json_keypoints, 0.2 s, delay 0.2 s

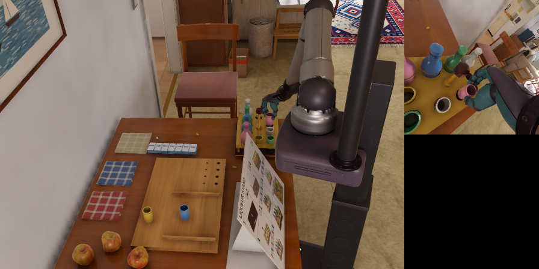R 306 -415 105, 0 0 -100, 84 -55 0, 27, tips 15 26 124, 24 67 125, 6 67 125, -10 43 56, -22 42 51. Base. Camera -72 1106 1200, 34 -72 -61, -92 -38 -7
{"arm": {"points": [305.9, -414.8, 225.4, 286.6, -402.0, 105.3, 325.5, -427.5, 105.4], "thumb": [14.5, 25.6, 124.2], "index": [24.2, 67.5, 125.4], "middle": [6.1, 66.8, 125.3], "ring": [-10.5, 42.6, 56.2], "little": [-22.1, 42.0, 50.9]}, "base": [0.0, 0.0, 0.000]}

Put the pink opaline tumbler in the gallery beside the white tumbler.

{"arm": {"points": [305.9, -412.8, 225.6, 292.7, -403.9, 105.6, 319.3, -421.4, 105.6], "thumb": [15.1, 35.7, 122.0], "index": [22.8, 61.6, 123.7], "middle": [5.9, 61.7, 123.8], "ring": [-10.7, 42.9, 56.1], "little": [-21.7, 42.0, 50.9]}, "base": [0.1, 0.0, 0.000]}
